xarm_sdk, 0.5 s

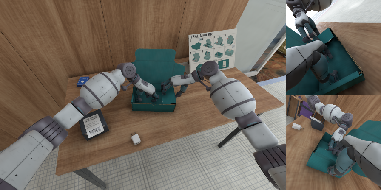R 735 -141 871, 3 31 -95, 9 95 31, 57, tips 21 18 153, 30 93 154, 6 97 154. L 723 0 812, 2 0 -100, 2 100 0, 36, tips 22 -19 142, 23 -97 143, 8 -54 93. Base. Head 2 48. Camera 186 4 1451, 68 3 -74, 4 -100 0
right.set_servo_cartesian([734.6, -141.0, 871.0, 162.1, 0.2, 174.8])
right.set_gripper_position(405)
right.move_thumb(21.3, 17.9, 153.1)
right.move_index(29.6, 93.0, 154.4)
right.move_middle(5.8, 97.0, 154.3)
left.set_servo_cartesian([723.3, 0.4, 812.2, -179.8, 1.2, 179.1])
left.set_gripper_position(258)
left.move_thumb(22.4, -19.3, 141.7)
left.move_index(22.6, -97.1, 143.3)
left.move_middle(8.3, -54.5, 93.2)
base.move(0.0, 0.0, 0.0)
head.move(2.3, 47.6)

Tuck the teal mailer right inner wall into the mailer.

right.set_servo_cartesian([740.4, -145.9, 846.7, 173.1, 0.2, 174.6])
right.set_gripper_position(305)
right.move_thumb(21.4, 26.8, 153.2)
right.move_index(29.7, 87.5, 154.4)
right.move_middle(5.8, 92.7, 154.3)
left.set_servo_cartesian([723.1, 1.3, 793.9, -180.5, 0.7, 179.4])
left.set_gripper_position(290)
left.move_thumb(24.5, -18.1, 142.8)
left.move_index(20.9, -103.8, 145.4)
left.move_middle(8.1, -54.7, 93.3)
